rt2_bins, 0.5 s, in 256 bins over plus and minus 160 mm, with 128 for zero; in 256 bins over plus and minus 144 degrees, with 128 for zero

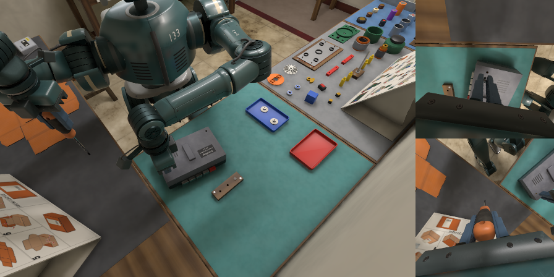R 289 -295 252, -3 0 -100, 43 90 -1, 32. L 420 -97 94, -1 0 -100, -100 -8 1, 8. Base. Camera 756 -77 676, -53 18 -83, 39 92 -5

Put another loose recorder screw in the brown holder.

0 128 128 128 128 128 75 254 176 187 131 128 128 128 255 128 128 128
